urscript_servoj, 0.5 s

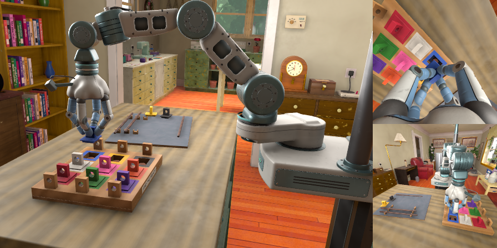R joints -32 18 38 68 -1 74 102, 660 205 110, -1 0 -100, 5 -100 0, 0, tips 0 -9 156, 21 0 156, 0 10 157, -20 0 157. Torso joints 585. Base. Camera 230 978 396, 19 -94 -29, -98 -21 4
servoj([-0.5581, 0.3133, 0.6712, 1.1923, -0.0152, 1.2841, 1.7777])
rq_move(255)
set_thumb([0.000, -0.009, 0.156])
set_index([0.021, 0.000, 0.156])
set_middle([0.000, 0.010, 0.157])
set_ring([-0.020, 0.000, 0.157])
set_torso([0.585])
set_base([0.000, 0.000, 0.0000])

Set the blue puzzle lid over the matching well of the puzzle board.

servoj([-0.5633, 0.3159, 0.6849, 1.1965, -0.0183, 1.2626, 1.8031])
set_thumb([0.000, 0.001, 0.151])
set_index([0.005, 0.001, 0.148])
set_middle([-0.002, -0.006, 0.147])
set_ring([-0.002, 0.001, 0.147])
set_base([0.000, 0.000, 0.0005])
